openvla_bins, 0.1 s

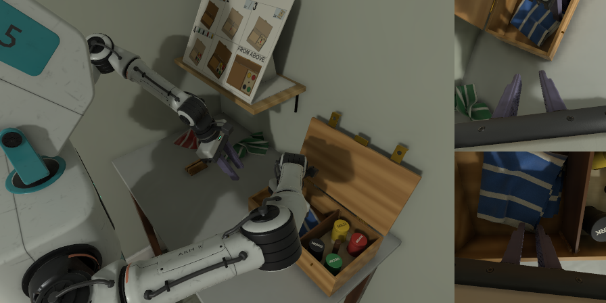R 169 236 912, 2 78 63, 43 56 -71, 22. L 30 61 949, 47 65 60, -35 76 -55, 35. Base. Camera 818, -5 -76 -64

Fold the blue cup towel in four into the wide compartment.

127 126 129 128 128 128 43 128 128 128 128 128 128 70 128 128 128
